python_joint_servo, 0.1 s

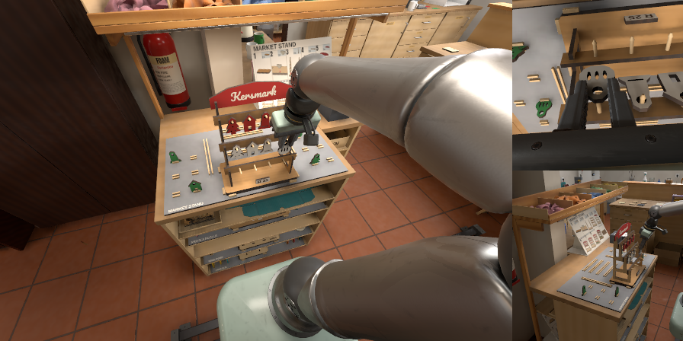R joints -18 -17 -26 123 -7 56 -4, 386 -71 179, 28 0 -96, 0 100 0, 20. Torso joints 393. Base. Camera 6 129 550, 62 -18 -76, -28 -96 0
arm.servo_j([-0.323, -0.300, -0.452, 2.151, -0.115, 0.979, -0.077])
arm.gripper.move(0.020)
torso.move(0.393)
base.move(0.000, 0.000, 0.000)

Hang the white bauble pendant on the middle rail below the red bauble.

arm.servo_j([-0.324, -0.291, -0.455, 2.145, -0.111, 0.978, -0.081])
arm.gripper.move(0.000)
